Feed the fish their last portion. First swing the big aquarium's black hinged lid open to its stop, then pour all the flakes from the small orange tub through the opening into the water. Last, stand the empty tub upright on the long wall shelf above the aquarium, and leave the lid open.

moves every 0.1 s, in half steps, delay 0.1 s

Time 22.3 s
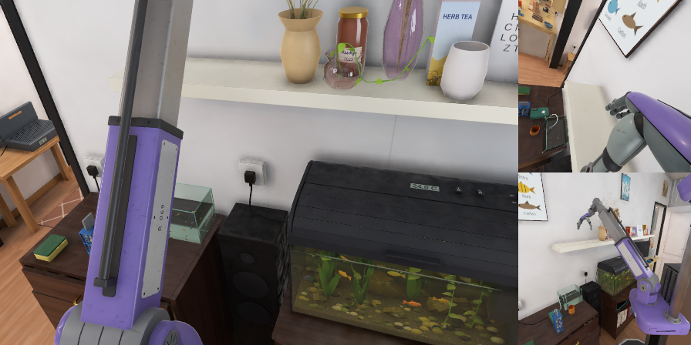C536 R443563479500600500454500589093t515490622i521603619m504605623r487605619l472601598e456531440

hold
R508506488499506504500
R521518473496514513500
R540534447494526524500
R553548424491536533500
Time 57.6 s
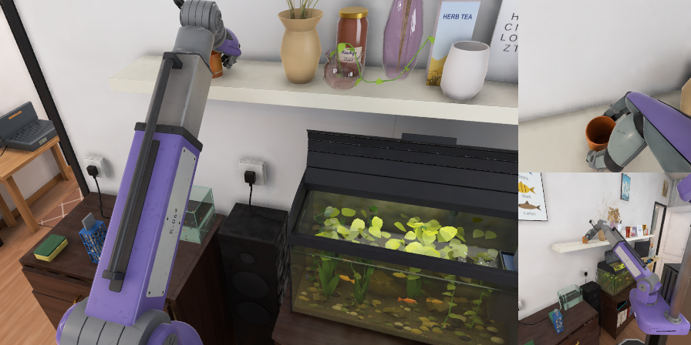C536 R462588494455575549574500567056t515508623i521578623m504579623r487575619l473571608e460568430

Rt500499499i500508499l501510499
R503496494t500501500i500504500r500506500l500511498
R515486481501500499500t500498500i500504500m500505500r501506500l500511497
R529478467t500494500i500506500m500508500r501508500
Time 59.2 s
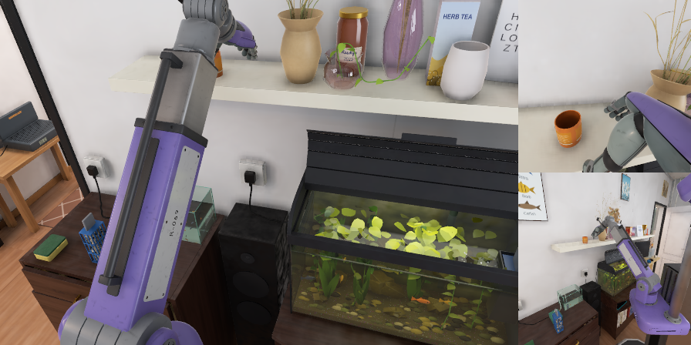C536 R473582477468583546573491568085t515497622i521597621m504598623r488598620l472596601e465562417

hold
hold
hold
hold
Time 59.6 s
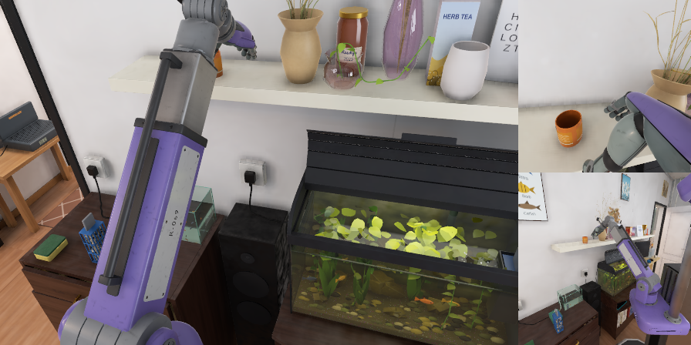C536 R473582477468583546573491568085t515497622i521597621m504598623r488598620l472596601e464562417

hold
hold
hold
hold
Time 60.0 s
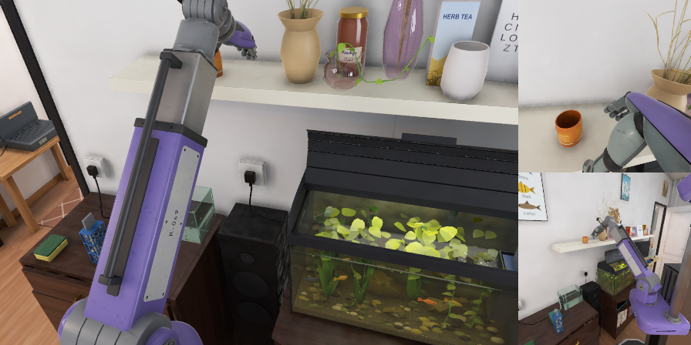C536 R473582477468583546573491568085t515497622i521597621m504598623r488598620l472596601e464562417

hold
hold
hold
hold
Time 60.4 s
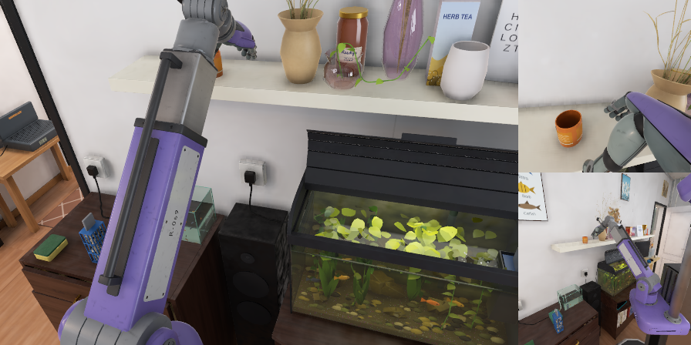C536 R473582477468583546573491568085t515497622i521597621m504598623r488598620l472596601e464562417

hold
hold
hold
hold
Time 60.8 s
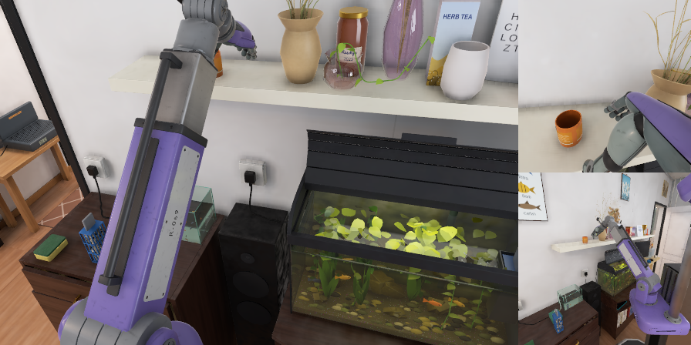C536 R473582477468583546573491568085t515497622i521597621m504598623r488598620l472596601e464562417

done
